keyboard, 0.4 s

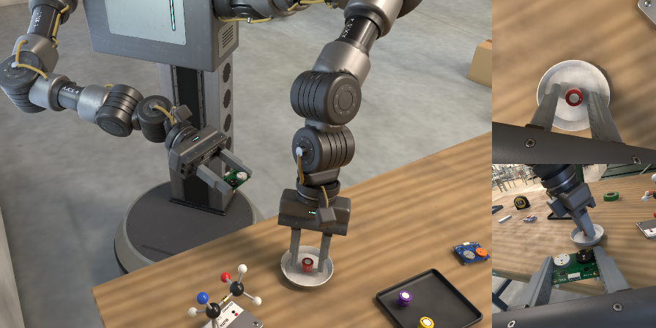R -15 546 666, 76 26 -60, -62 0 -79, 49. L 110 614 533, -5 97 -25, -97 0 23, 35. Camera 640, 0 61 80, 100 -1 0

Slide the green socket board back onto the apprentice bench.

R> x10 L> a3 r28 w4 e1 z22
